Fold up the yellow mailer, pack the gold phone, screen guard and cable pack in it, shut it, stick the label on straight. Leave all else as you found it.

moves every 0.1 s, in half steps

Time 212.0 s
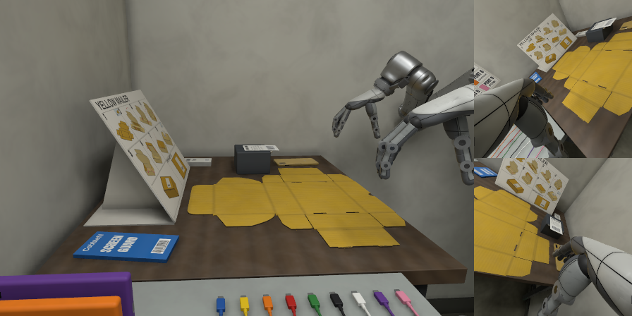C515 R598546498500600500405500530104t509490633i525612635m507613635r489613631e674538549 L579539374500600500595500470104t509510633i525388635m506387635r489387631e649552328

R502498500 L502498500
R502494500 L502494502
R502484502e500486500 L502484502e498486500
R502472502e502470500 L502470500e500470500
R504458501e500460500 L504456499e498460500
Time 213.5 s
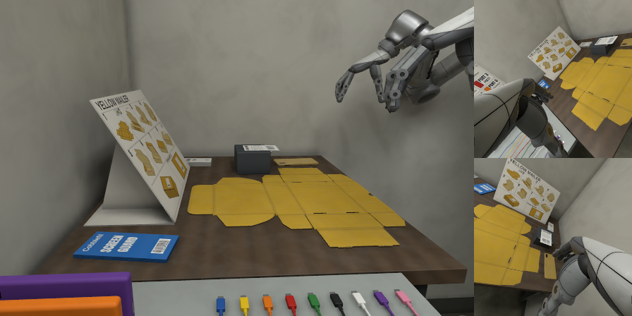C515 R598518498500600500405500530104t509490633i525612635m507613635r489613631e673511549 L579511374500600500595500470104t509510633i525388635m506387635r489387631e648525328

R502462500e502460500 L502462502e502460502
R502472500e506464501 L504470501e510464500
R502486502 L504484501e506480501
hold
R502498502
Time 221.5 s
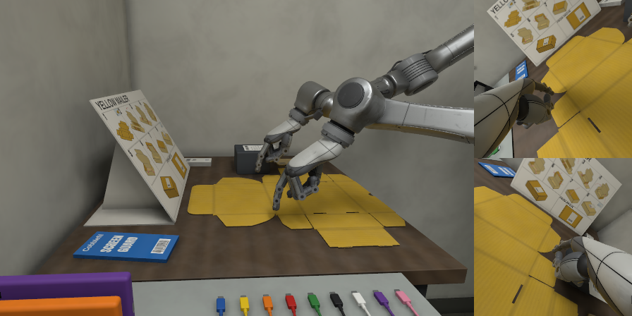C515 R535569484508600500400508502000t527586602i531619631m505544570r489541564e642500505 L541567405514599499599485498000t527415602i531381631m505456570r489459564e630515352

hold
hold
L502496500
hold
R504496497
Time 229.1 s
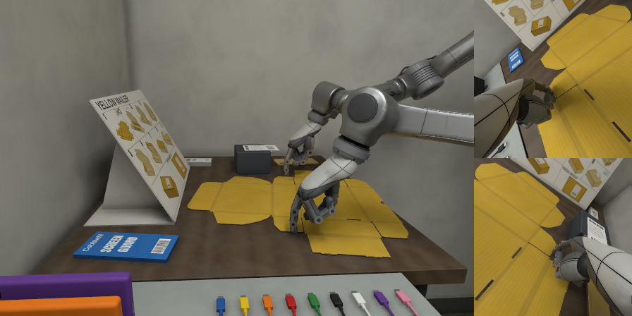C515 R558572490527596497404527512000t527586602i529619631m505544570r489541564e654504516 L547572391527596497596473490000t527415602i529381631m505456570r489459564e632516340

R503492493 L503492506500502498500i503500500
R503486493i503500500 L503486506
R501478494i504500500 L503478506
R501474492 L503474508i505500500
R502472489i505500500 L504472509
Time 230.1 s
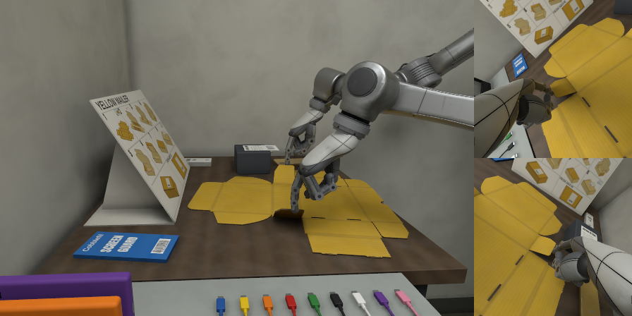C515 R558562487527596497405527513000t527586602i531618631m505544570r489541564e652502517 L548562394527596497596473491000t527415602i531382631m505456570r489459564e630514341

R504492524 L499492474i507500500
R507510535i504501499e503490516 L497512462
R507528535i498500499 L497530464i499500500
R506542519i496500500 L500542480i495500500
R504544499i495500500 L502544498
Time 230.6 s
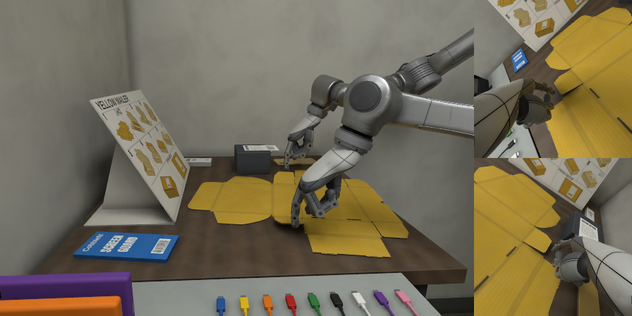C515 R559569494528596496405528511000t527586602i533619631m505544570r489541564e654501519 L547569387528596497595472489000t527415602i533382631m505456570r489459564e632515338

R501528484 L505528513
R497506474 L505506526
R499486472 L505486526i499500500e490492514
R500474476 L506476521500500502500
R501470473501498504500i502500500 L506470523501500504500
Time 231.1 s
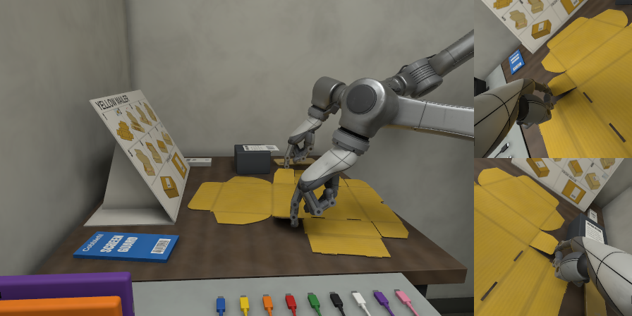C515 R558568488527596497404527512000t527586602i528619631m505544570r489541564e653503516 L548568393527596497596473490000t527415602i528382631m505456570r489459564e631515341

R500472469501498508500 L507470527501502508500i503499500
R500474467501498508500 L510474533501502508500
R502478465499498508500i504500500 L510478535503502508500i504499500
R501484461496498509500i505500500 L509482537508502509500i504500500
R500488457492500510500 L509488539512502508500
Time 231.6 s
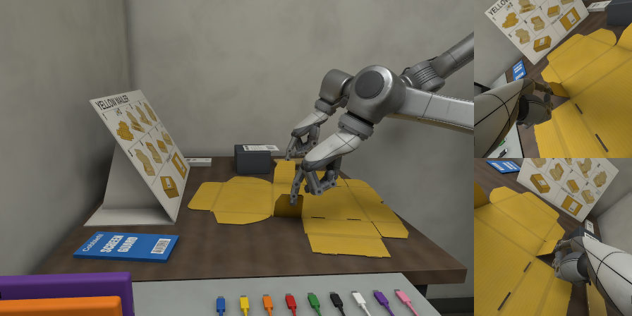C515 R558562479518598495402518511000t527586602i532619631m505544570r489541564e655505516 L549562402518598501598482489000t527415602i532380631m505456570r489459564e633517343

R500494453490500510500 L512494543511500506500i503500499
R499500451487498508500i501499501 L513500546513500506500
R497506452489498506500 L509506547513500504500i501501500
R497512452489500504500i500499500 L508512545513500502500i500501500
R498522456488500502500e493510475 L508522543512500500500e500502522
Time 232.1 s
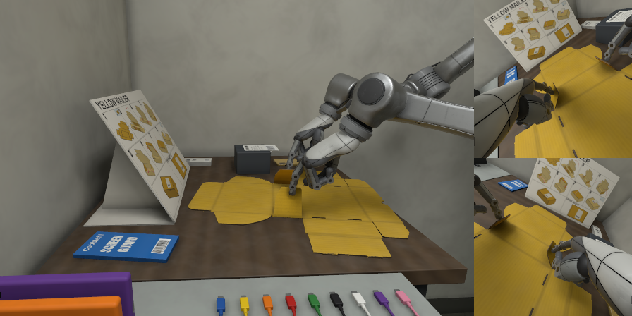C515 R556564466512598485401514510000t527586602i532618631m505544570r489541564e656509511 L551564415515598512598486487000t527415602i533381631m505456570r489459564e636520348

R499532462488500502500 L507532537512502498500i499500500e494498511
R498542470488500502500 L505540530512502500500i499501501e492496501
R498544478488500502500i499500500 L506544519512500500500e500498500
R500530488492500501500 L503532508
R504514497 L502514502504500499500
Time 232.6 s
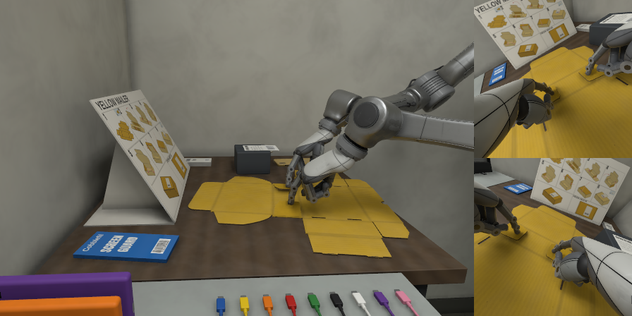C515 R555573460511597476401513508000t527586602i531618631m505544570r489541564e657512505 L551573421516597520598487486000t527415602i532382631m505456570r489459564e636520350

R504510499 L504510499
hold
hold
Li500502501
hold
R502504502 L502504498
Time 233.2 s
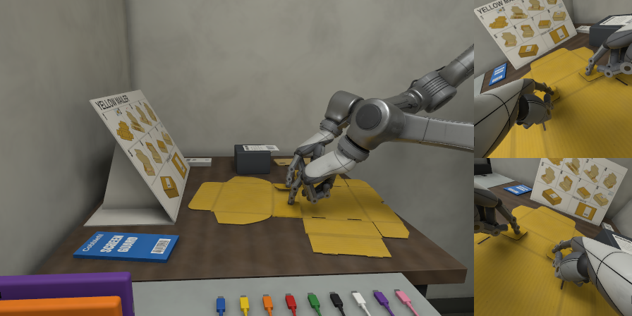C515 R556573460509597476401511508000t527586602i531619631m505544570r489541564e657513505 L552573421514597521598488486000t527415602i531381631m505456570r489459564e637520349

R504482511i499499501 L500482488
R506456523 L498456476
R511426537504502497500 L501426461497498496500i499501500
R521412547506506497500 L507412448494494499500
R531418559509514494500i500501500 L514418432489486498500i500499499
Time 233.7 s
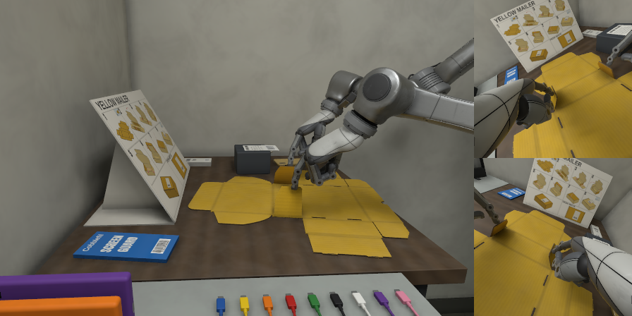C515 R557560468510597478401513511000t527586602i531618632m505544570r489541564e659510514 L551560414515597519598487488000t527415602i531383632m505456570r489459564e636519342

R540434572513520494500 L522436419483480497500
R551460578517526493500e525484546 L530460409481474497500
R561482578519530492500 L540482407481470497500
R571504576517530493500 L552504407483470497500e535514459
R576520569513530494500 L557520410485470497500e543516459
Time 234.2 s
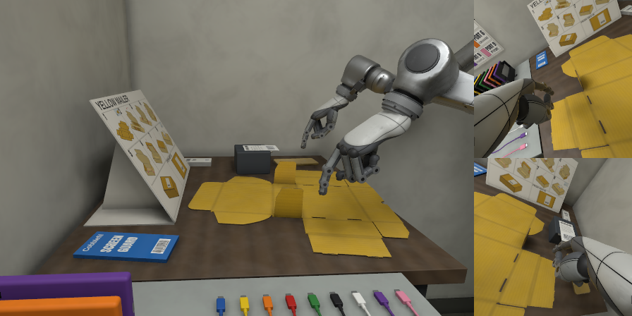C515 R573552490511599490409514539000t527586602i531619632m505544570r489541564e669508526 L562552388513599508597486517000t527415602i531382631m505456570r489459564e642521331

R572534560506526491500 L555536421489474494500e545518467
R562542548504520489500 L547544434492478489500
R539542536499512486500 L530542456497486486500
R520536519495506485500 L516536475501494486500
R508522509 L506522489500498490500
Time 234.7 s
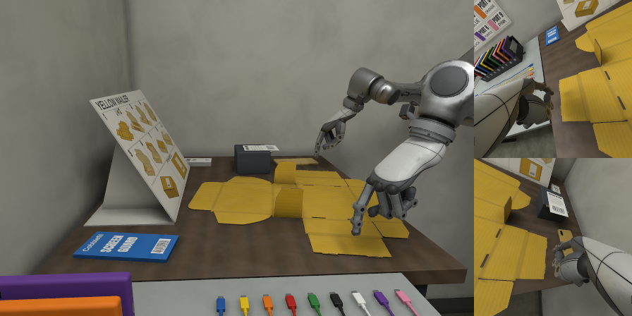C515 R585563500520597487417524551000t527586602i531619632m505544570r489541564e679510529 L571563375522597508592477531000t527415602i531382631m505456570r489459564e652525325

R504506501
R504498499500500500500
hold
R502500500 L502500498
R502516500 L502516498
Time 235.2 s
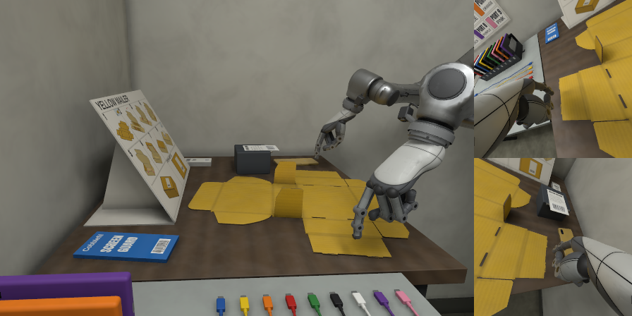C515 R585563501520597487417524551000t527586602i531619632m505544570r489541564e679510529 L571563375523597507592476531000t527415602i531382631m505456570r489459564e652525325

R502530500 L502532500
R504534499 L504536499
R504532499 L504532499
R504526499 L504528499
R502520498 L504520501
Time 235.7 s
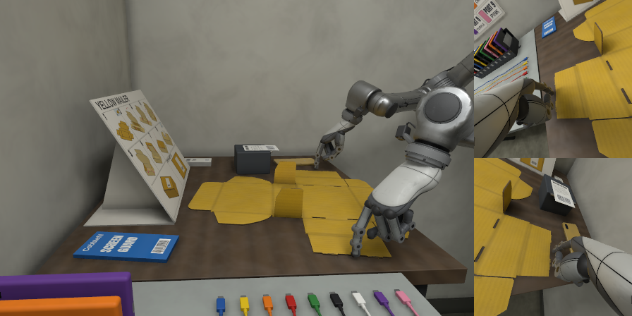C515 R586572501521597487417524551000t527586602i531619632m505544570r489541564e680513526 L572572375523597507592476531000t527415602i531382631m505456570r489459564e654527326

R501510492 L503510506
R502504487i500499500 L502502510
R501502486i501499500 L503502514
R499502486i502499500 L503500514i501501501
R499500486i503499500 L505500513
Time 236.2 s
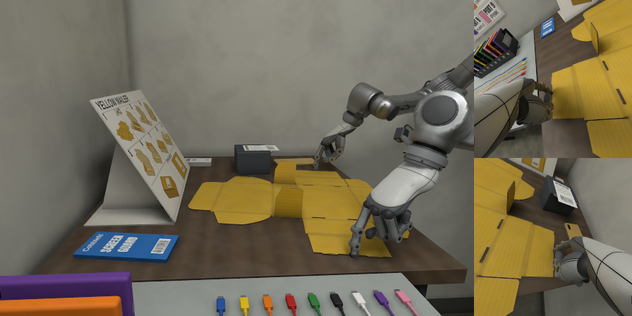C515 R585573498520597488417523551000t527586602i528621630m505544570r489541564e680514525 L572573378522597507592477532000t527415602i528379630m505456570r489459564e654527328

R501500486 L504498511502502498500
R500494488i504497500 L502494510i503504502
R500488490i504495501 L501490508i504505502
R501484492i505494502 L501484508
R501480492i505496502 L503480508i507506502
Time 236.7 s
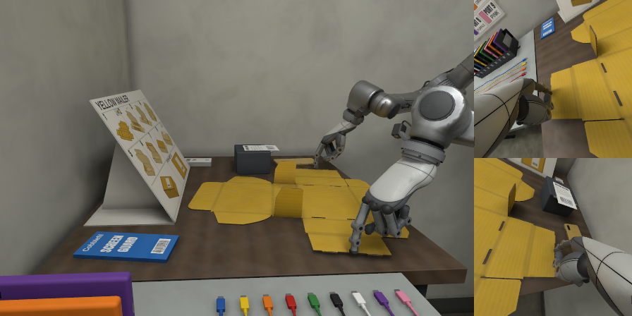C515 R585571497520597488418524552000t527586602i527622629m505544570r489541564e679514524 L572571379523597507591476533000t527415602i526378630m505456570r489459564e654527329

R500478490i506495502 L505478507i508505502e489494496
R502476489i506494502e489488506 L503476508i509506502
R502474487i506492503e489488506 L502476510i507506502
R499474484i507492503e488492502 L503474514i507508502
R499474482i507491503 L503472518i508508502
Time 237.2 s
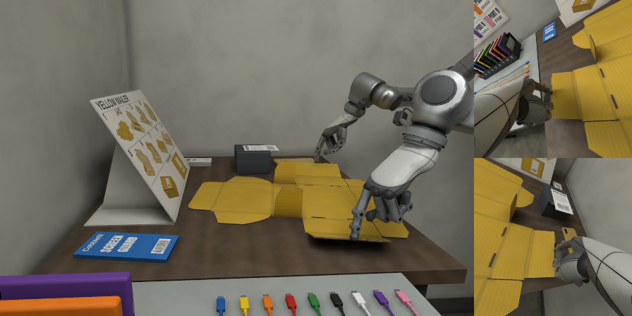C515 R585565496520597488418523553000t527586602i528622630m505544570r489541564e678512525 L572565380523597507591476533000t527415602i529379630m505456570r489459564e652526329

R498474478i507490503 L504472520
R500474476i508490503 L506474523i508509502
R499476474i508490503 L507478525i508509502
R499480472i508489503 L505480528i507509503
R498484470 L505484528i506509503
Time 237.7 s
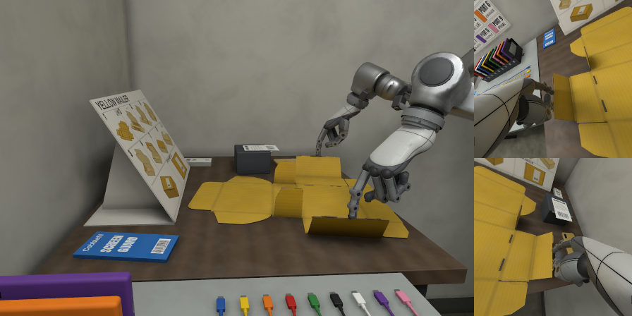C515 R584558491519597488418522552000t527586602i533619631m505544570r489541564e675512524 L573558386521597507592477533000t527415602i533381631m505456570r489459564e649525332

R498488468i505490503 L505488530
R501492471 L507490525
R504488489i503492503 L505486507
R507480507i499496502 L504480491i499502501
R521474516500492498500i496506499 L518476478502508498500i495495499
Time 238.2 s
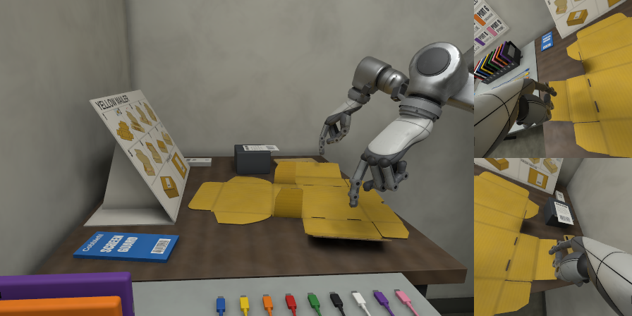C515 R584555488520597488417524551000t527586602i537610634m505544570r489541564e673512524 L573555388523597507592476531000t527415602i537388633m505456570r489459564e648525335

R541478513500486498500i495508498 L536480475500514498500i494493498
R560486505500480498500i496506498 L555486478500520498500
R569492498497472496500e546486540 L568492483502528498500e532504453
R572502491497468496500 L571502487501532496500e534502451
R567510488499468496500i499501499 L568512494501532496500e533502459
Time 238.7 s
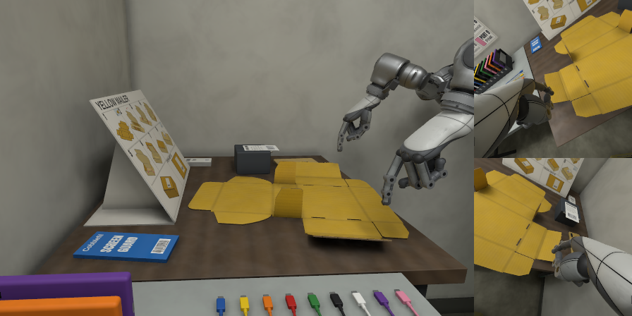C515 R600552489524597492409525532000t527586602i532618631m505544570r489541564e685509533 L588552383525597503596475511000t527415602i531381631m505456570r489459564e656526323

R558528485499470496500 L561528499501530496500
R548544487499472496500 L551544501499528496500
R532548488498480498500 L533548502500520498500
R517544493498488498500 L517544503502512498500
R506526497 L506526501
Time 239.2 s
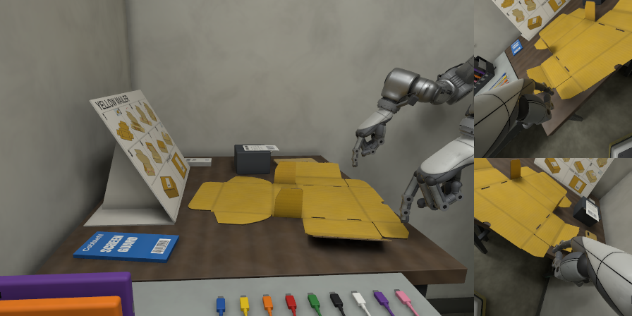C515 R610563486528596497405528511000t527586602i531619631m505544570r489541564e694509536 L599563384528596497595472490000t527415602i531381631m505456570r489459564e664527317

R502508498500498500500
hold
hold
R502512500 L502514498
R502528500 L499528496
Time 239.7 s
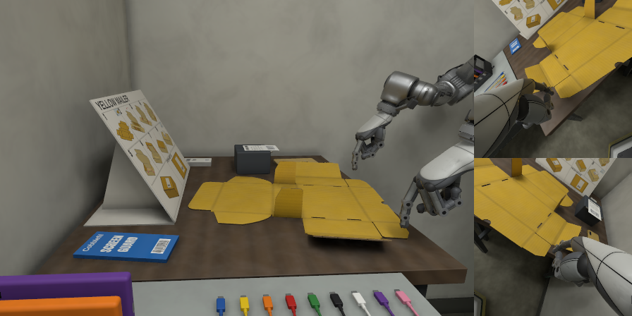C515 R610566486528596497405528511000t527586602i531619631m505544570r489541564e695510535 L599566384528596497595472490000t527415602i531381631m505456570r489459564e665528316

R502532500 L499532496500502500500
R502528500 L502528498
R504522499 L501524496500500502500
R504518499 L502518498
R501508494 L503510504
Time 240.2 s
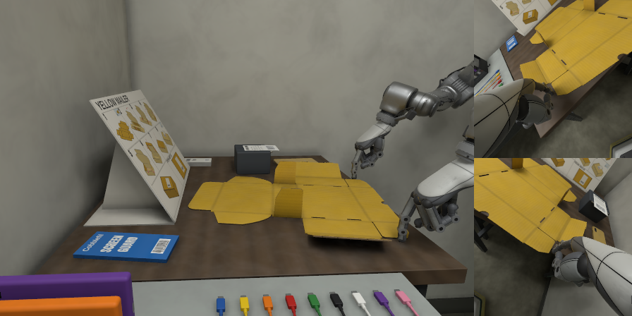C515 R611573486528596497405528511000t527586602i531619631m505544570r489541564e696512533 L599572383527596497596473489000t527415602i531382631m505456570r489459564e668528316

R499502486500502500500 L504502511
R499500486 L505502513
R500498490 L504500509
R501494492i501500500 L503498506
R499490494 L503492504i504500500
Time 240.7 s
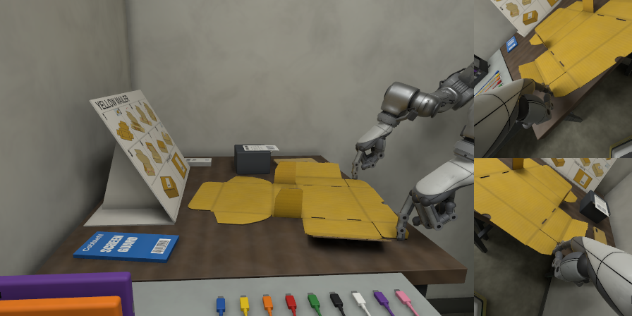C515 R610572484528596497405528512000t527586602i528618631m505544570r489541564e695514532 L599572385527596497596473490000t527415602i528381631m505456570r489459564e668529318

R499484496i503500501 L503486504
R501480496 L503480506
R502476491i505501500 L503476508i505500500
R502474489 L504474509i506500500e482494501
R499474486i506501499 L504474511
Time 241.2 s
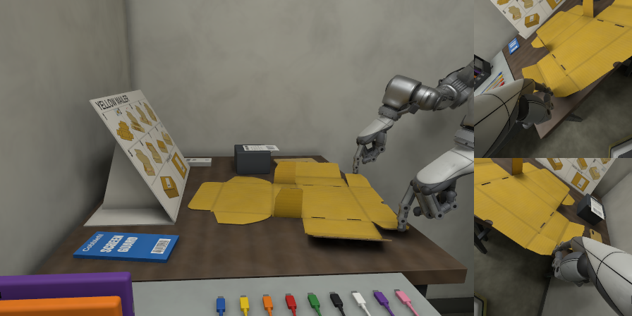C515 R610567483527596497405528513000t527586602i528618632m505544570r489541564e694513532 L599567386527596497596473490000t527415602i528382631m505456570r489459564e666529319

R499474484 L503474514i507500500
R500474480i507501499 L503474518
R501478484 L505478515i508500499
R502484502i508501499e494486513 L503484495i508499499
R505492526i507500499 L500492476i508500499
